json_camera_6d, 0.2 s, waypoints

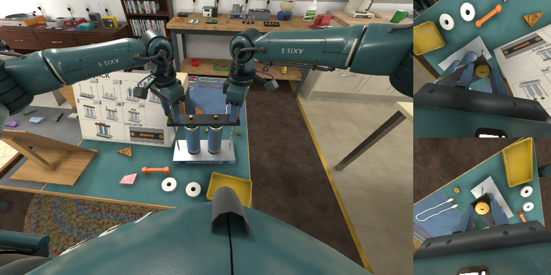R 95 -78 537, 1 66 75, -36 70 -61, 38. L -115 -74 536, 0 65 76, -71 -53 46, 37. Base. Head 6 49. Camera 1379, 0 -66 -75
{"right": {"position": [0.095, -0.078, 0.537], "rotation": [0.932, 0.268, -0.244, -0.362, 0.704, -0.611], "gripper": 0.038}, "left": {"position": [-0.115, -0.074, 0.536], "rotation": [-0.702, 0.540, -0.464, -0.712, -0.530, 0.460], "gripper": 0.037}, "base": [0.000, 0.000, 0.000], "head": [0.101, 0.852]}

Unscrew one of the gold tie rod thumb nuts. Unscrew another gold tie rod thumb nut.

{"right": {"position": [0.095, -0.077, 0.537], "rotation": [0.926, 0.280, -0.254, -0.378, 0.698, -0.608], "gripper": 0.038}, "left": {"position": [-0.115, -0.074, 0.536], "rotation": [-0.716, 0.529, -0.455, -0.698, -0.540, 0.469], "gripper": 0.037}, "base": [0.000, 0.000, 0.000], "head": [0.101, 0.851]}
